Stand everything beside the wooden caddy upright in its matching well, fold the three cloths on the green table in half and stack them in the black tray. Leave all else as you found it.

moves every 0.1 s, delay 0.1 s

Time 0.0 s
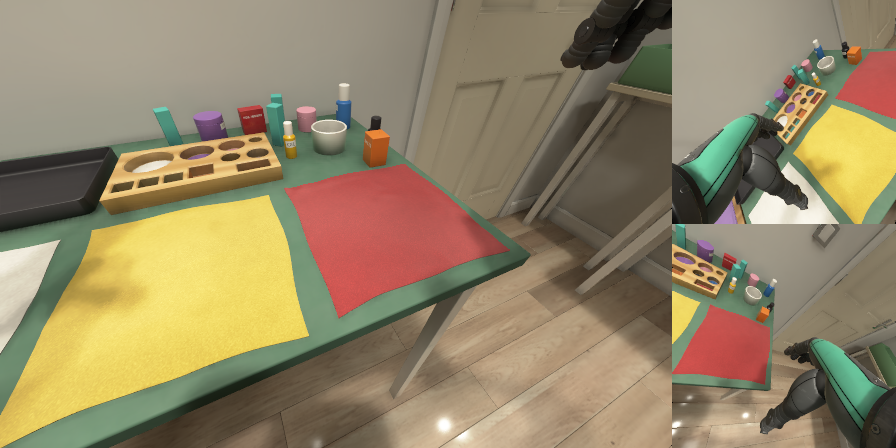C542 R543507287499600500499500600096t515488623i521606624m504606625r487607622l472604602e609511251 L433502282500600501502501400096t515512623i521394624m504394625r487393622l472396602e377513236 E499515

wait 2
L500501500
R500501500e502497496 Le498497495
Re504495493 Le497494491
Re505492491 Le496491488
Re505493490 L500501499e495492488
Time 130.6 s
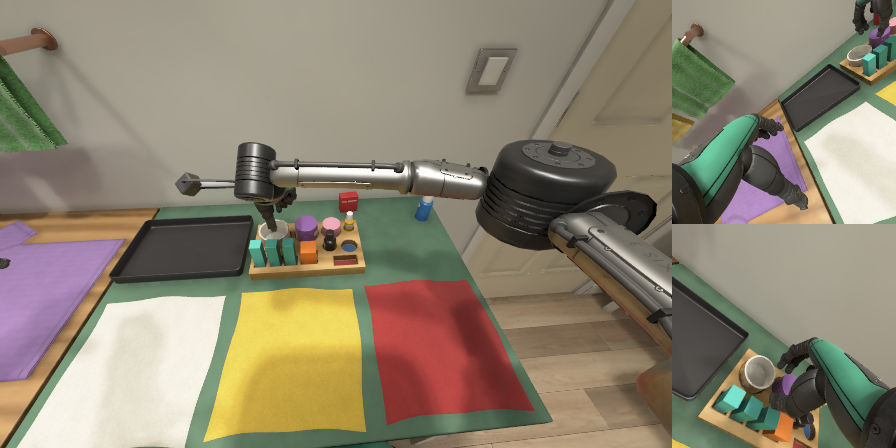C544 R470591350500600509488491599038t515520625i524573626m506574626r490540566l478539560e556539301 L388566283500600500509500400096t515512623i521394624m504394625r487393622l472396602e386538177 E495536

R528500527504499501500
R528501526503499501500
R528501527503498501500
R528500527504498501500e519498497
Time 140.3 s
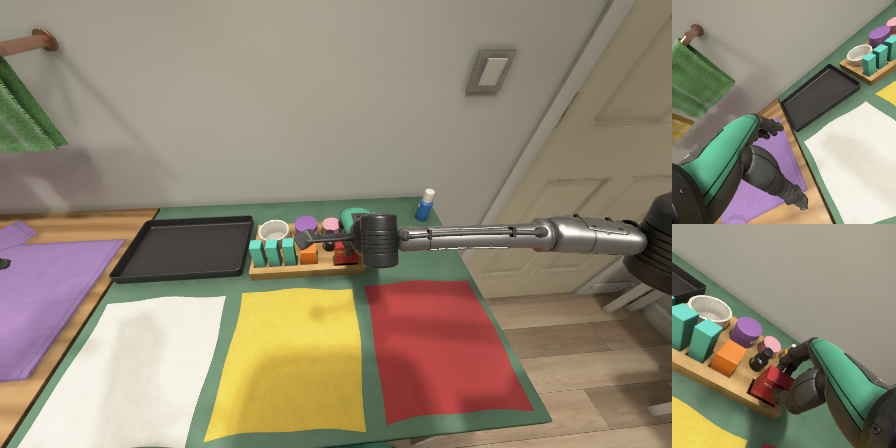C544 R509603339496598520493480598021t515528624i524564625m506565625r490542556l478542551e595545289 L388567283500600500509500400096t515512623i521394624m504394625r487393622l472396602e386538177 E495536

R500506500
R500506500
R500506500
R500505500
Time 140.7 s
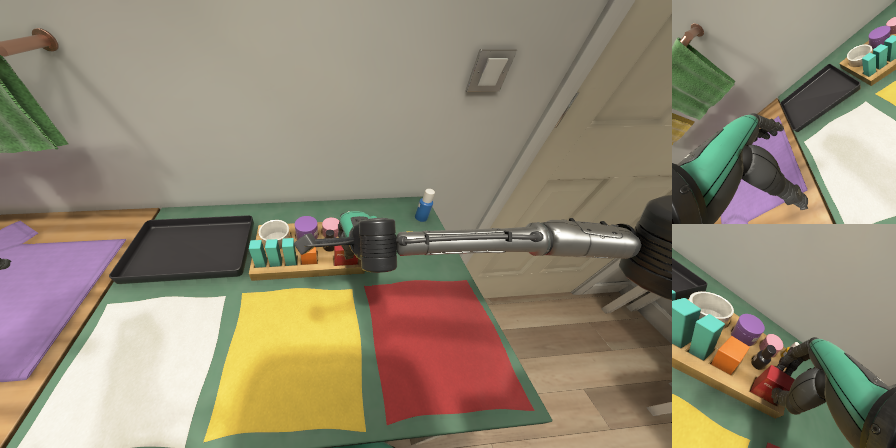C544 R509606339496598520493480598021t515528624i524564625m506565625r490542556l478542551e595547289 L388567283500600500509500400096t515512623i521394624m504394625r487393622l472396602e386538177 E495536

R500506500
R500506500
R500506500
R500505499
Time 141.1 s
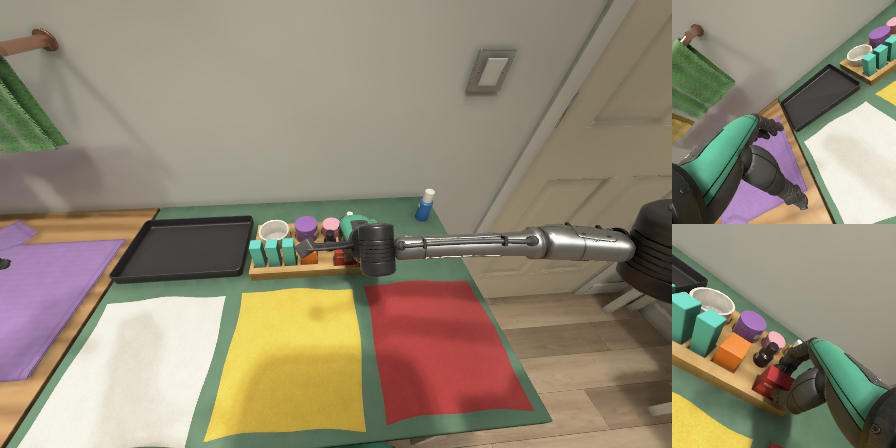C544 R509608340496598520493480598021t515528624i524564625m506565625r490542556l478542551e595548289 L388567283500600500509500400096t515512623i521394624m504394625r487393622l472396602e386538177 E495536

R500504499
hold
R500502500
hold
R500500500
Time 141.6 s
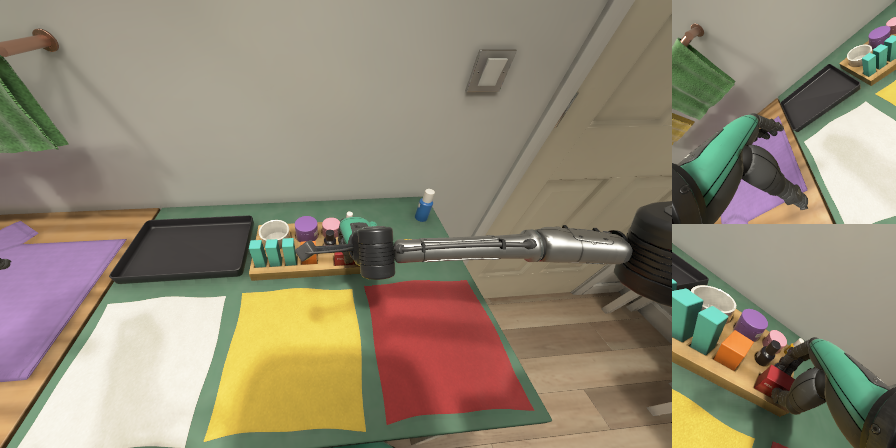C544 R509609340496598520493479598021t515528624i524564625m506565625r490542556l478542551e595549289 L388567283500600500509500400096t515512623i521394624m504394625r487393622l472396602e386538177 E495536

Rt503517496m499494499r500501499l500500499
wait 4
Rt503515496m500494498
Rt501507498i499496499m500497499
Rt500499500i500501500m500501500
hold
Rt500499500i500502500m500502500
Rt500498500i500502500m500502500
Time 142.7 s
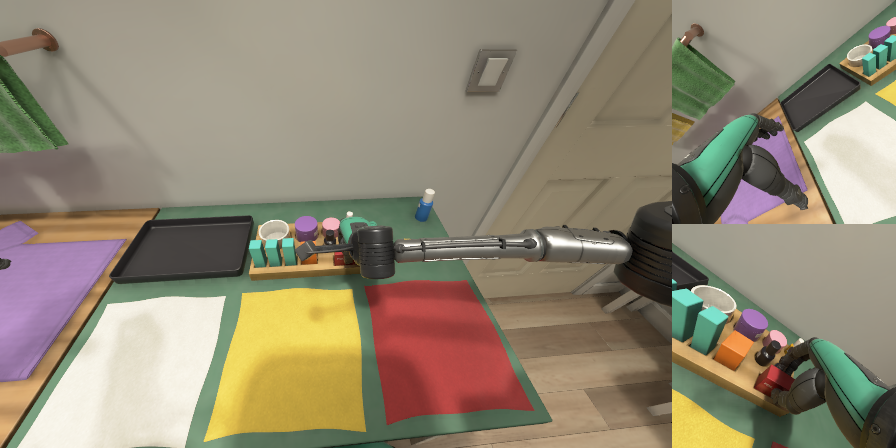C544 R509609339496598520493480598025t515526625i524566626m506567626r490543555l478542551e595549289 L388567283500600500509500400096t515512623i521394624m504394625r487393622l472396602e386538177 E495536

Rt500496500i500504500m500504500
Rt500494500i500506500m500505500r500499504l501498504
Rt500496500l500499503
Ri500502500r500498507l501498506
Rr500499503
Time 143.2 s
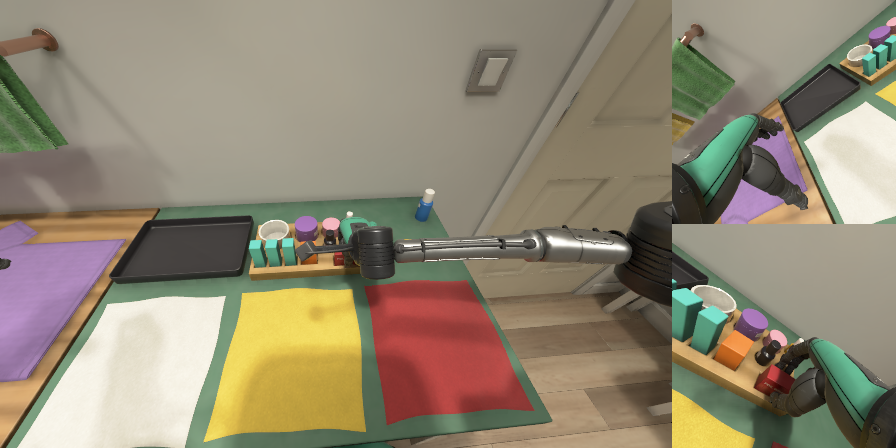C544 R509609339496598520493480598035t515521625i524572626m506572626r490542558l478540553e595549289 L388567283500600500509500400096t515512623i521394624m504394625r487393622l472396602e386538177 E495536

Rr500500502l500500503
Rr500500502l500500502
hold
Rr500500502
Rr500500502l501500501
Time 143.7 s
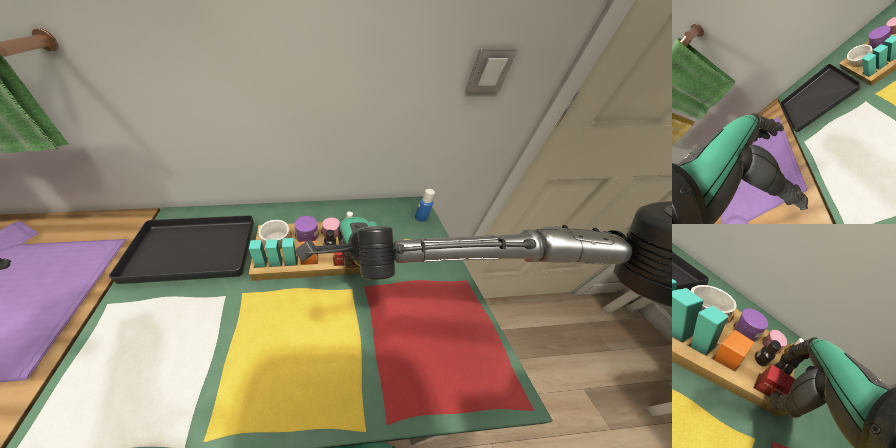C544 R509609339496598520493480598036t515521625i524572626m506572626r490541564l478539558e595549289 L388567283500600500509500400096t515512623i521394624m504394625r487393622l472396602e386538177 E495536

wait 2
R500497500r500500501
R500495500
R500490500
R501486500
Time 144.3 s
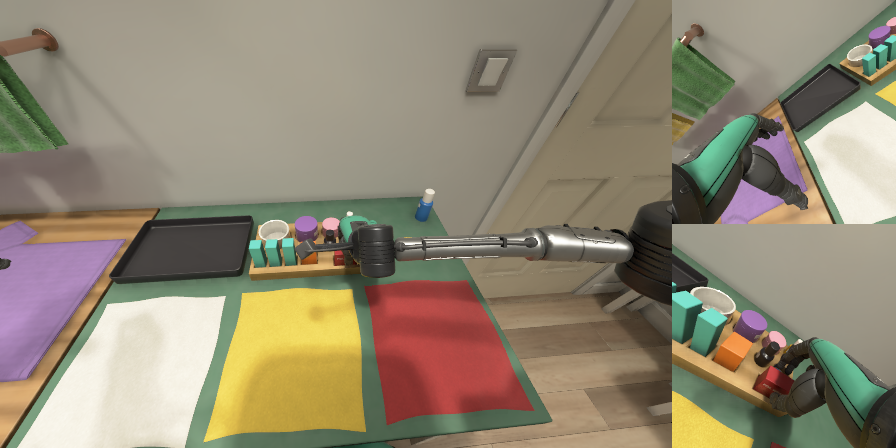C544 R509608339496598520493480598036t515521625i524572626m506572626r490541566l479539559e595548289 L388567283500600500509500400096t515512623i521394624m504394625r487393622l472396602e386538177 E495536

R501479500
R502475502
R508474507499500500500
R516477513i500501500m500501500
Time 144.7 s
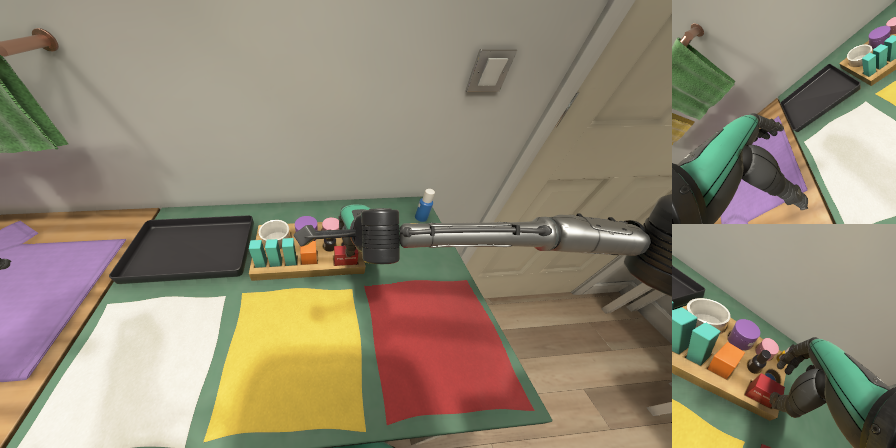C544 R510600340496598520493480598036t515521625i524572626m506572626r490541566l479539559e596546289 L388567283500600500509500400096t515512623i521394624m504394625r487393622l472396602e386538177 E495536

R525484519498500500500e516486490
R529491523497500499500t500499500
R531495524497500499500
R530496525497500499500m500501500
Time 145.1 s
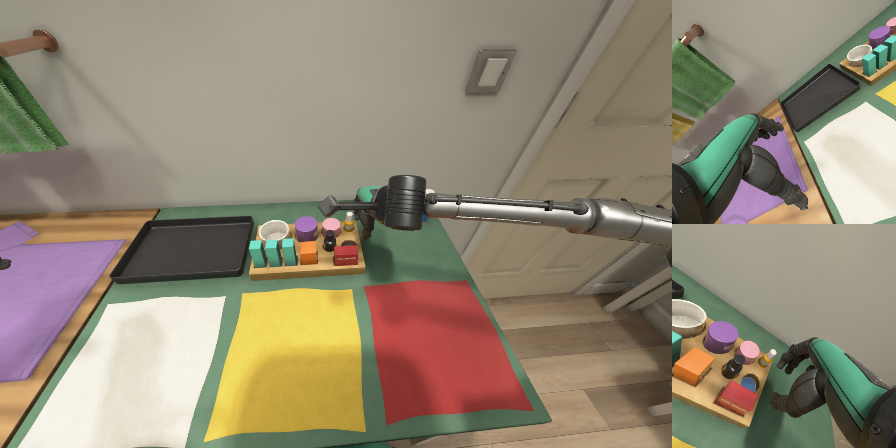C544 R519594348496599517493483598037t515521625i524573626m506573626r490541566l479539559e602541286 L388567283500600500509500400096t515512623i521394624m504394625r487393622l472396602e386538177 E495536

R531496525497500500500
R531495525497499500500i499501500
R531495524497499499500
R530496524497500499500t500499500i500501500e506493495
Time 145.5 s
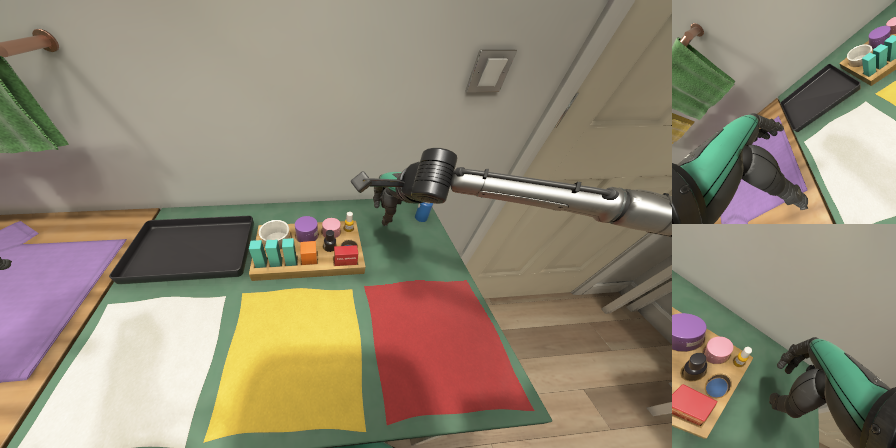C544 R532593357497599513492487599039t515520625i524574626m506574626r490541566l479539559e607539281 L388567283500600500509500400096t515512623i521394624m504394625r487393622l472396602e386538177 E495536

R530497524497500499500
R530496525497500499500i500501500m500501500
R530495524497500499500
R531495524497500500500t500499500
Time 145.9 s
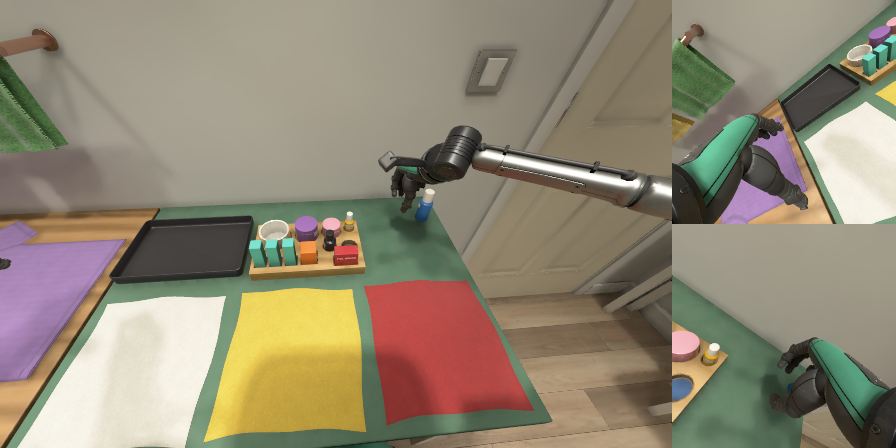C544 R544591367498600508492492599040t515519625i524575626m506575626r490541566l479539559e608537280 L388567283500600500509500400096t515512623i521394624m504394625r487393622l472396602e386538177 E495536

R531496524497500500500
R531496525498500499500i500501500m500501500
R530495525498499499500t501499500
R529497524497499499500e493496507
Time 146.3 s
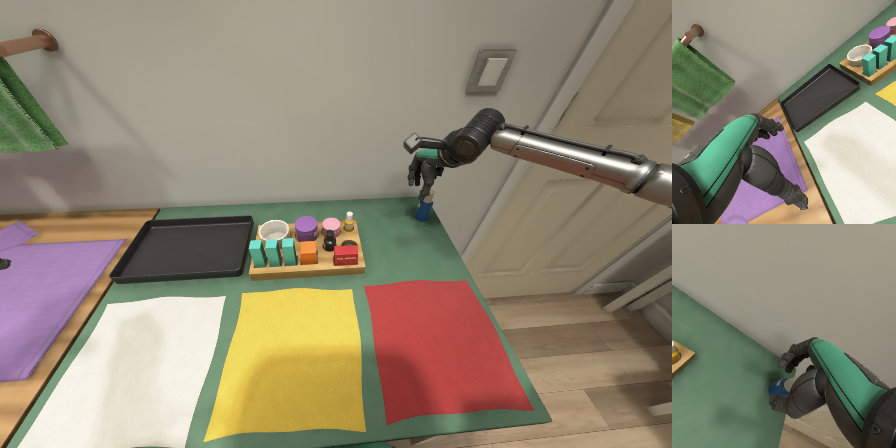C544 R556590376499600504492496600042t514519625i523575626m506575626r490541566l479539559e608537281 L388567283500600500509500400096t515512623i521394624m504394625r487393622l472396602e386538177 E495536

R527504522
R523512519498500499500
R515521512
R507524506i500499500
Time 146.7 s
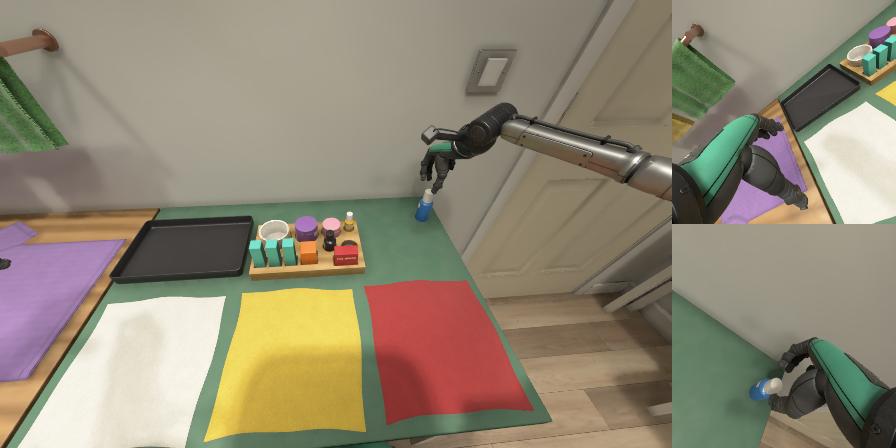C544 R567592385500600500491500600043t515518625i523576626m506576626r490541566l479539559e605536283 L388567283500600500509500400096t515512623i521394624m504394625r487393622l472396602e386538177 E495536

R502523501
R500518500m500499500
R500512500
R500507500
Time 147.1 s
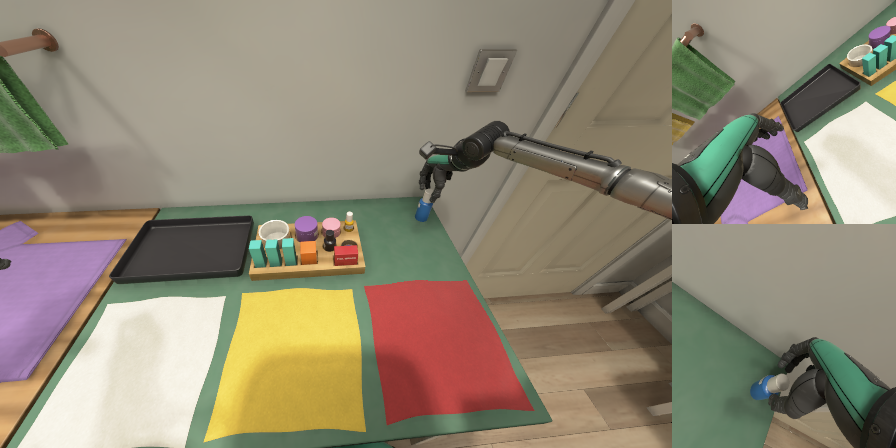C544 R568601385500600500491500600042t515518625i523575626m506575626r490541566l479539559e603540284 L388567283500600500509500400096t515512623i521394624m504394625r487393622l472396602e386538177 E495536

R500503500
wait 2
R500500499
hold
Rt500506500i500494500m500494500
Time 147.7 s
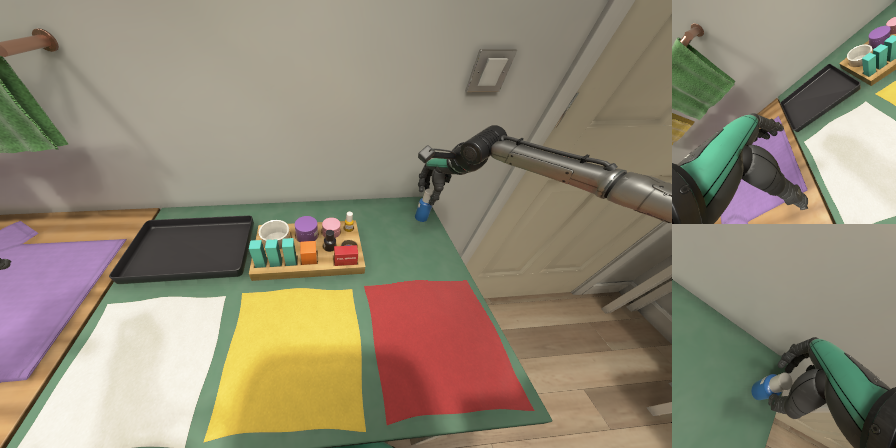C544 R568602385500600500491500600042t515518625i523575626m506575626r490541566l479539559e603541284 L388567283500600500509500400096t515512623i521394624m504394625r487393622l472396602e386538177 E495536

hold
Rt500506500i500494500m500494500
Rt500505500i500494500m500494500
Rt500505500i500494500m500494500
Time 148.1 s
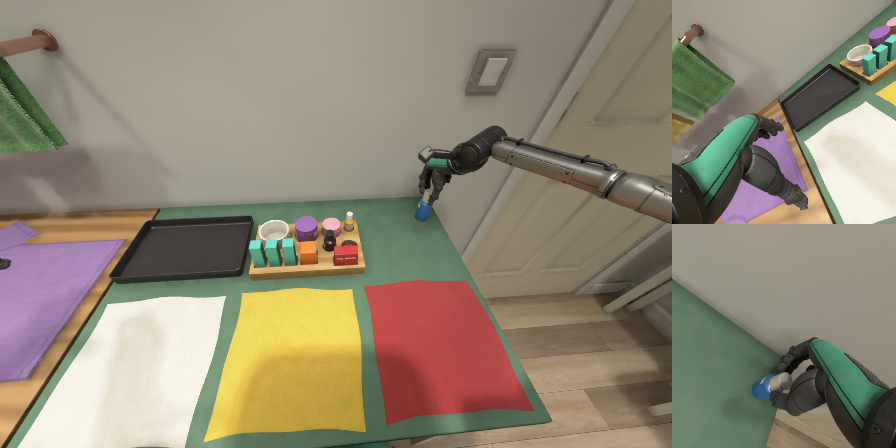C544 R568602385500600500491500600029t515524625i523569626m506569626r490541566l479539559e603541284 L388567283500600500509500400096t515512623i521394624m504394625r487393622l472396602e386538177 E495536

Rt500505500i500493500m500494500
Rt499506499i500493499m500494499
Rt499500499i500493499m500499499
Rt500505498i500497499m500497498
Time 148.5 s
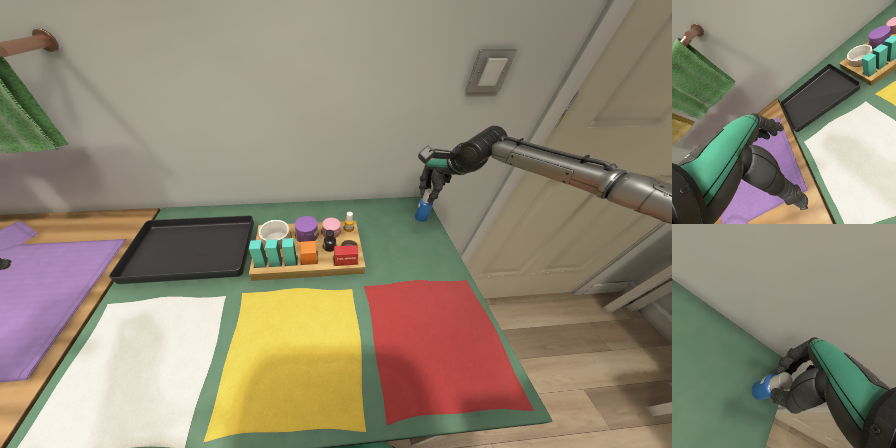C544 R568602385500600500491500600020t515526625i524561626m506563626r490541566l479539559e603541284 L388567283500600500509500400096t515512623i521394624m504394625r487393622l472396602e386538177 E495536

Rt501514496i499496498m500494497r500500498l500500499
Rt502519495i499495498m500493497r500500497l500500497
Rt502517496i499494498
Rt502515496i499493498m500492497r500500497
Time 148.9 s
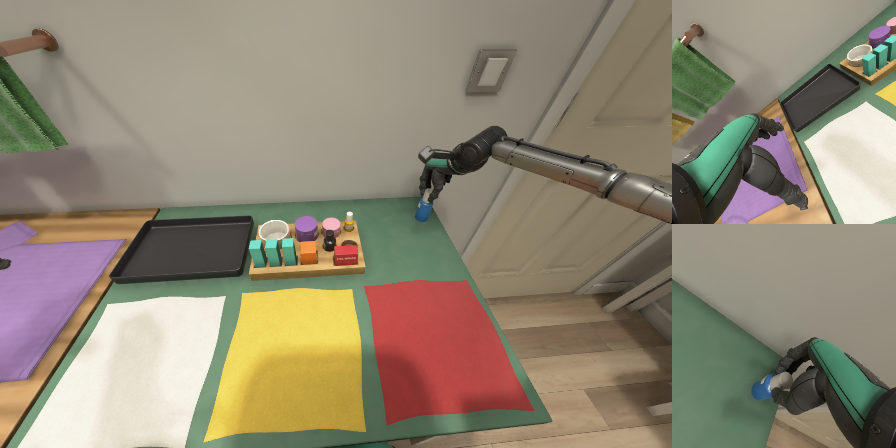C544 R568602385500600500491500600018t515529624i524561625m506563625r490541564l479539557e603541284 L388567283500600500509500400096t515512623i521394624m504394625r487393622l472396602e386538177 E495536

Rr500500497l501501498
Rl501501498
Rr500500497l501501498
Ri498493498l500500498
hold
Rr500501497l500500498
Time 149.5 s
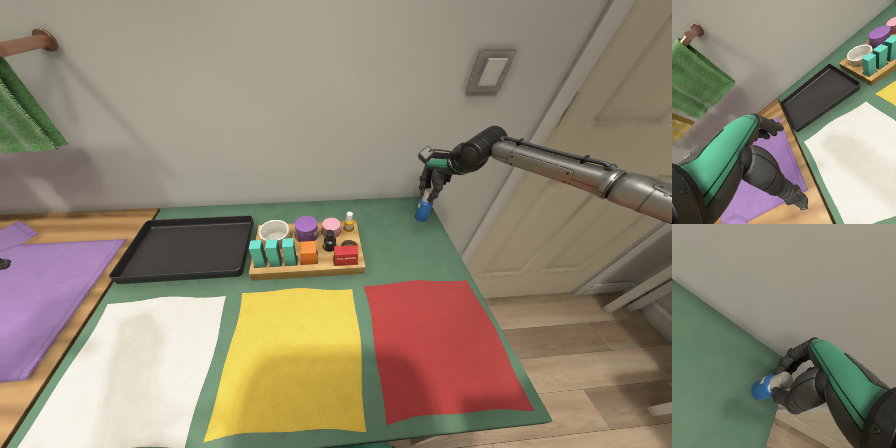C544 R568602385500600500491500600018t516529624i524561625m506563625r490541559l479540554e603541284 L388567283500600500509500400096t515512623i521394624m504394625r487393622l472396602e386538177 E495536

R500499500
R500497500
R500494500r500501499l500501499
R500489500
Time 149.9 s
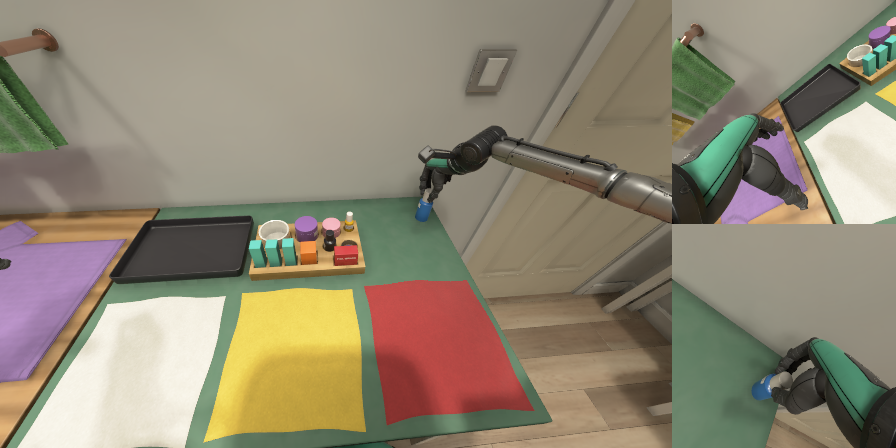C544 R568602385500600500491500600018t516529624i524561625m506563625r490541557l479540552e603541284 L388567283500600500509500400096t515512623i521394624m504394625r487393622l472396602e386538177 E495536

R500485500
R499479499
R497475498t502516495i499491497m499491497r499501499
R490476493t502518495i498490497m499490497e503488498
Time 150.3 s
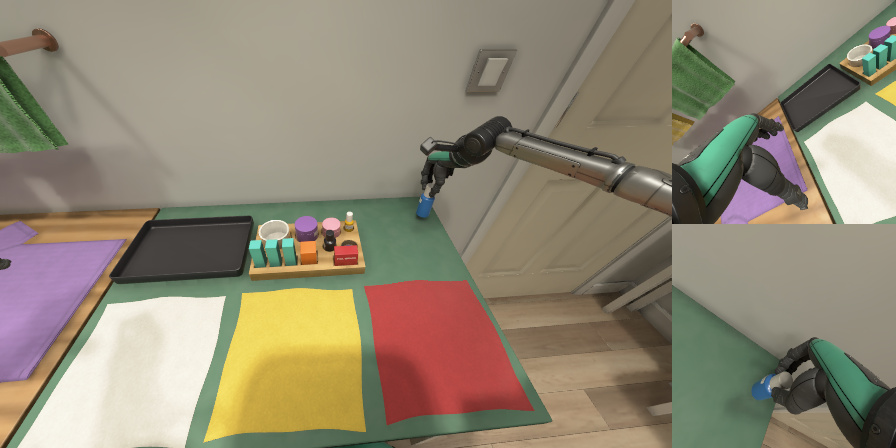C544 R567595385500600500491500600018t516529624i524561625m506563625r490542556l478541551e604538284 L388567283500600500509500400096t515512623i521394624m504394625r487393622l472396602e386538177 E495536

R481481488t502520494i498490496m500489496
R473489483
R470496481500500500500
R469499481
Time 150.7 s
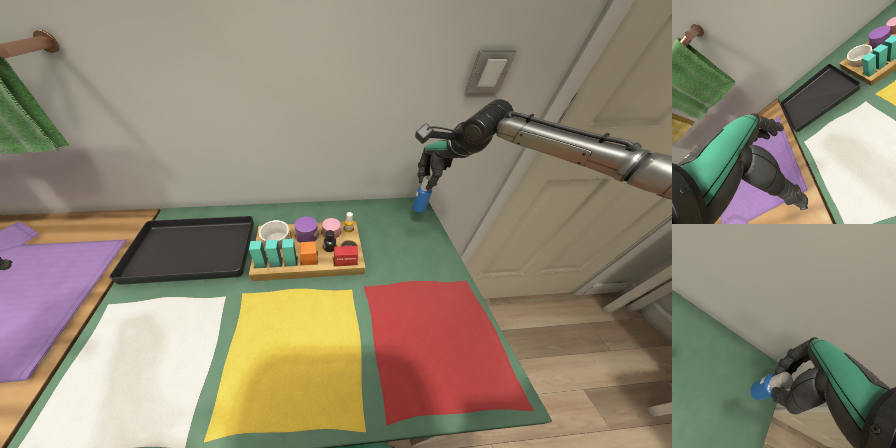C544 R561589381500600501491499600017t516529624i524560625m507562626r490543556l478541551e605536283 L388567283500600500509500400096t515512623i521394624m504394625r487393622l472396602e386538177 E495536

R469500481
R468499481500500500500
R468499481e496497504
R468499481e496497504
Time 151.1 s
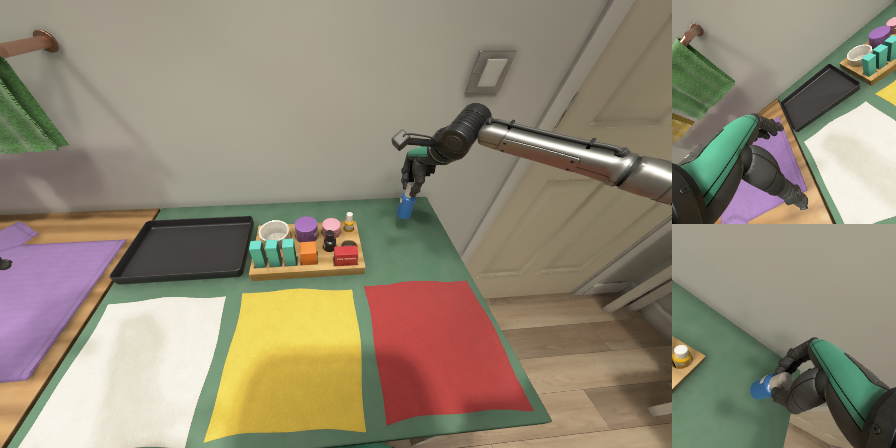C544 R548589374500600501491499600017t516529624i524560625m507562626r490543556l478541551e605536283 L388567283500600500509500400096t515512623i521394624m504394625r487393622l472396602e386538177 E495536

R469500481500500500500e494498505
R469499481e494499505
R469499481e491499507
R469500480500500500500e490500508
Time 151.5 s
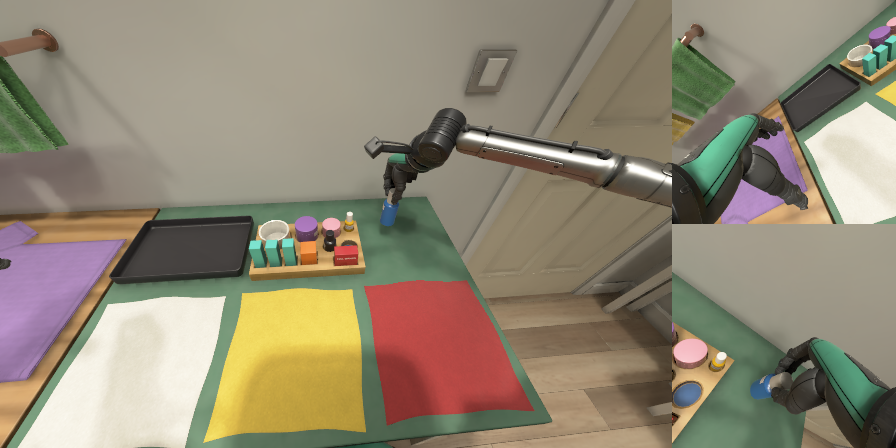C544 R536589366500600501491499600017t516529624i524560625m507562626r490543556l478541551e602535285 L388567283500600500509500400096t515512623i521394624m504394625r487393622l472396602e386538177 E495536

R469499481
R469500481
R470499482
R472500483501500500500
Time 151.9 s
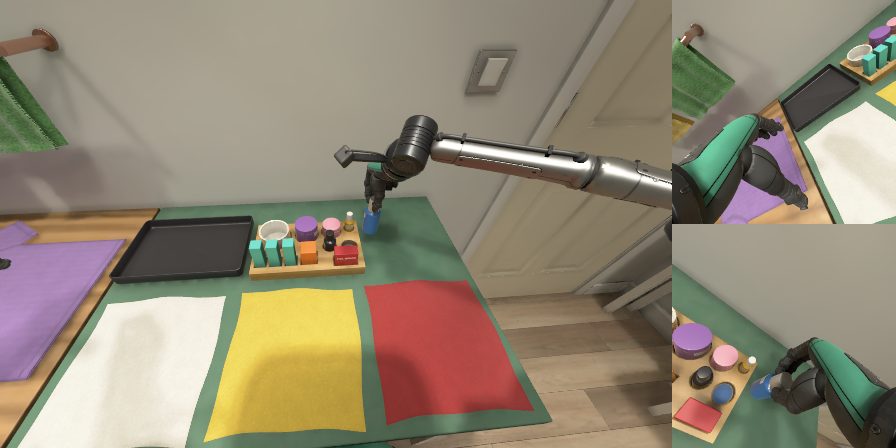C544 R523589359500600502491498600017t516529624i524560625m507562626r490543556l478541551e598535289 L388567283500600500509500400096t515512623i521394624m504394625r487393622l472396602e386538177 E495536

R475501485
R482504488
R487506491
R493507495
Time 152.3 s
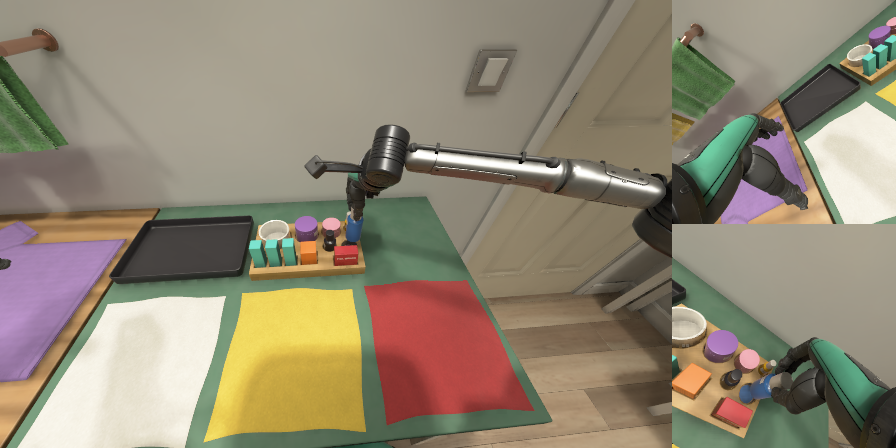C544 R513590353500600503491497600017t516529624i524560625m507562626r490543556l478541551e593536292 L388567283500600500509500400096t515512623i521394624m504394625r487393622l472396602e386538177 E495536

R497506498e498499501
hold
hold
hold
